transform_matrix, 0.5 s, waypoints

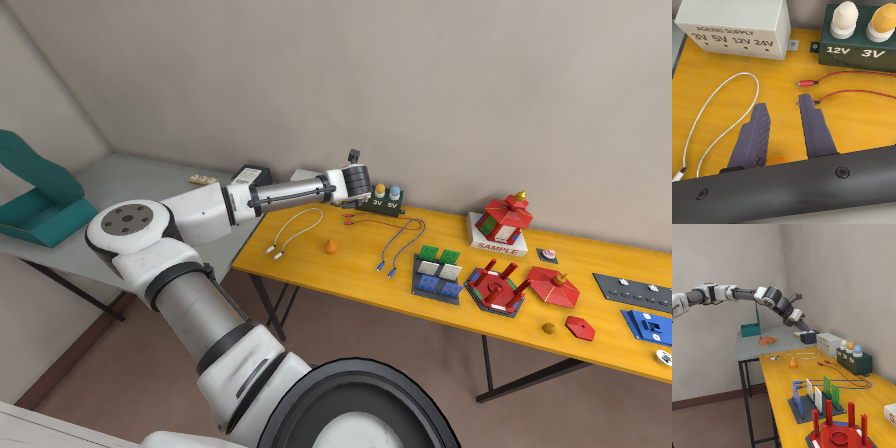R 800 109 187, 66 21 -72, 30 -95 0, 28. Camera 248 17 651, 68 14 -72, 20 -98 0
matrix: 0.686 0.301 0.662 0.800 0.219 -0.954 0.207 0.109 0.694 0.003 -0.720 0.187; gripper: 0.028

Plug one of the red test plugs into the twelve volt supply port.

matrix: 0.513 0.759 0.401 0.829 0.604 -0.651 0.460 0.082 0.610 0.006 -0.792 0.131; gripper: 0.025
